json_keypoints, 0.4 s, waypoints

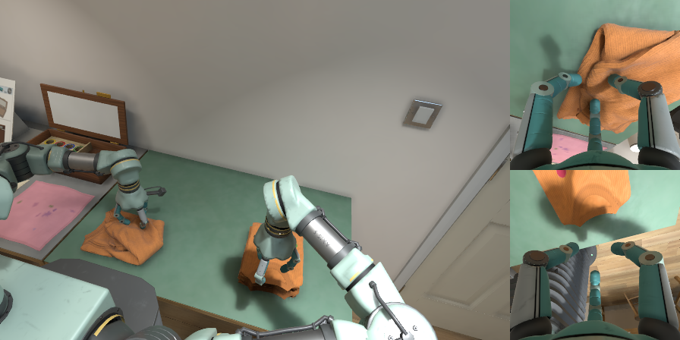R 344 -355 186, 0 0 -100, -71 -70 0, 55, tips 0 -36 147, 31 18 147, -31 18 147. L 480 107 34, 0 0 -100, -50 -86 0, 46, tips 0 31 147, 27 -16 147, -27 -15 147. Base. Camera -70 -363 819, 76 13 -63, 25 -96 10
{"right": {"points": [344.3, -355.2, 305.5, 371.3, -328.9, 185.5, 317.6, -381.6, 185.5], "thumb": [0.0, -35.7, 146.7], "index": [30.7, 18.0, 146.9], "middle": [-30.7, 17.8, 147.2]}, "left": {"points": [480.1, 106.9, 154.0, 463.4, 78.5, 34.0, 496.5, 135.4, 34.0], "thumb": [0.0, 30.7, 146.7], "index": [27.0, -15.6, 146.8], "middle": [-26.8, -15.4, 146.7]}, "base": [0.0, 0.0, 0.000]}

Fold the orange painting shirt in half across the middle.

{"right": {"points": [344.3, -355.0, 305.5, 371.4, -328.7, 185.5, 317.6, -381.5, 185.5], "thumb": [0.0, -35.6, 146.7], "index": [30.7, 18.2, 146.9], "middle": [-30.1, 18.0, 147.1]}, "left": {"points": [480.1, 106.9, 153.8, 470.3, 90.4, 33.8, 489.6, 123.5, 33.8], "thumb": [0.0, 18.8, 143.8], "index": [13.3, -7.7, 142.3], "middle": [-13.4, -8.0, 142.2]}, "base": [0.1, -0.1, 0.000]}
